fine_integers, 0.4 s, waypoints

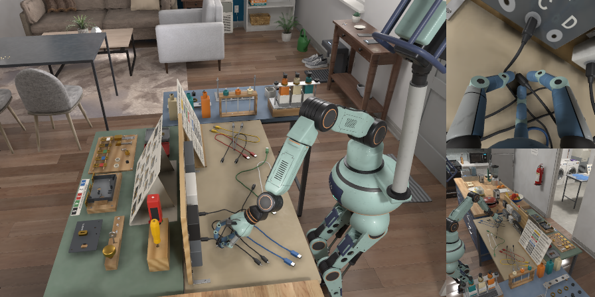R 622 280 884, 70 -4 -71, -4 -100 2, 23, tips 0 -20 146, 17 11 147, -14 11 146. Base. Camera 706 1237 1965, -9 -82 -57, -99 12 -2
62230,28024,88434,28810,-477,11776,2315,0,-2040,14626,1739,1068,14682,-1419,1094,14559,0,0,0

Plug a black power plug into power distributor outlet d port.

62373,28042,88168,28871,-553,11580,1440,0,-1495,14659,1339,768,14682,-1301,785,14648,-4,-10,-1
